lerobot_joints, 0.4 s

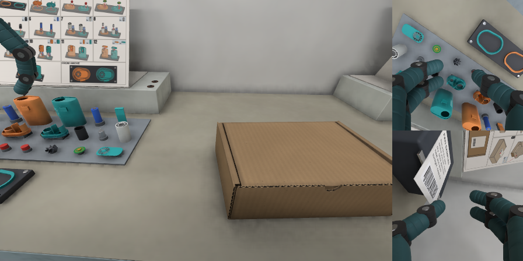R joints -14 67 16 60 4 13 61, 372 -846 122, 87 -44 -21, 25 3 97, 30, tips 0 -24 146, 12 23 147, -12 23 147. L joints 84 78 -71 107 -84 84 165, 448 301 169, 1 0 -100, -47 88 -1, 34, tips 0 26 146, 12 -26 147, -12 -25 147. Torso joints 478. Base. Head 0 33. Camera 198 2 251, 84 0 -55, 0 -100 0
{"right_j1.pos": -13.9, "right_j2.pos": 67.1, "right_j3.pos": 16.1, "right_j4.pos": 60.3, "right_j5.pos": 4.1, "right_j6.pos": 13.0, "right_j7.pos": 60.8, "right_grip.pos": 24, "right_thumb_x.pos": 0.0, "right_thumb_y.pos": -24.0, "right_thumb_z.pos": 145.6, "right_index_x.pos": 11.5, "right_index_y.pos": 22.7, "right_index_z.pos": 146.5, "right_middle_x.pos": -11.5, "right_middle_y.pos": 23.1, "right_middle_z.pos": 146.6, "left_j1.pos": 84.1, "left_j2.pos": 78.4, "left_j3.pos": -71.4, "left_j4.pos": 106.8, "left_j5.pos": -84.0, "left_j6.pos": 84.4, "left_j7.pos": 165.3, "left_grip.pos": 27, "left_thumb_x.pos": 0.0, "left_thumb_y.pos": 26.2, "left_thumb_z.pos": 145.7, "left_index_x.pos": 11.5, "left_index_y.pos": -25.5, "left_index_z.pos": 146.9, "left_middle_x.pos": -11.5, "left_middle_y.pos": -25.2, "left_middle_z.pos": 146.8, "t1.pos": 478.1, "forward.pos": 0.0, "left.pos": 0.0, "turn_left.pos": 0.0, "pan.pos": 0.0, "tilt.pos": 33.2}

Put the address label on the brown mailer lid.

{"right_j1.pos": -12.2, "right_j2.pos": 65.7, "right_j3.pos": 15.1, "right_j4.pos": 57.4, "right_j5.pos": 3.6, "right_j6.pos": 15.3, "right_j7.pos": 59.9, "right_grip.pos": 23, "right_thumb_x.pos": 0.0, "right_thumb_y.pos": -23.7, "right_thumb_z.pos": 145.7, "right_index_x.pos": 11.5, "right_index_y.pos": 23.0, "right_index_z.pos": 146.6, "right_middle_x.pos": -11.5, "right_middle_y.pos": 23.0, "right_middle_z.pos": 146.6, "left_j1.pos": 84.3, "left_j2.pos": 78.3, "left_j3.pos": -71.4, "left_j4.pos": 107.1, "left_j5.pos": -84.0, "left_j6.pos": 84.6, "left_j7.pos": 165.7, "left_grip.pos": 28, "left_thumb_x.pos": 0.0, "left_thumb_y.pos": 26.4, "left_thumb_z.pos": 145.8, "left_index_x.pos": 11.5, "left_index_y.pos": -25.4, "left_index_z.pos": 146.9, "left_middle_x.pos": -11.5, "left_middle_y.pos": -25.6, "left_middle_z.pos": 147.3, "t1.pos": 478.0, "forward.pos": -0.1, "left.pos": 0.1, "turn_left.pos": 0.0, "pan.pos": 0.0, "tilt.pos": 33.1}
